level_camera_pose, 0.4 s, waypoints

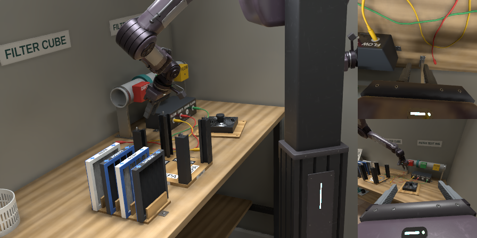R 475 380 1623, -98 7 16, 15 -17 97, 110. L -151 518 1584, -43 87 26, -51 1 -86, 32. Base. Camera 1425, -2 33 94, 100 8 0
R619595656402507516515483597110 L462629646457587526449501414032 B500500500

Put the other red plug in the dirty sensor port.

L441638635458587526447500415032
